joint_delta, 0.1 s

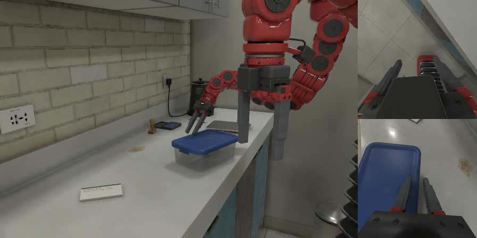R joints 41 9 24 23 87 -32 128, 514 -447 106, 60 30 -74, 44 -90 0, 29. L joints 56 35 -32 6 15 -40 20, 647 227 290, 0 0 -100, 10 -99 0, 80. Torso joints 795. Camera 933 641 463, -31 -92 -25, -95 32 -1

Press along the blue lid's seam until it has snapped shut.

R500498500500498502496500 L499500501500500500500500
